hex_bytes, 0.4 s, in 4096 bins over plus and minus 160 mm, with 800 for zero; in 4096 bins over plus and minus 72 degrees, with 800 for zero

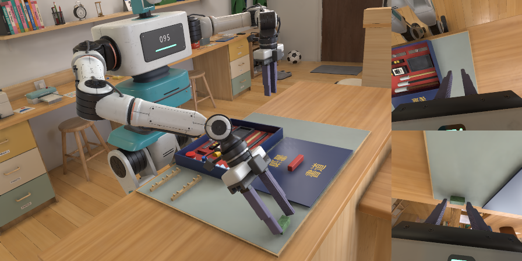R 131 520 608, 47 81 -34, 60 -1 80, 61. L 232 409 1199, 0 100 0, 71 0 71, 28. Base. Camera 554, -6 41 91, 99 14 0

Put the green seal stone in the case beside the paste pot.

800800800800800800DD28008008008008008005B6800800800
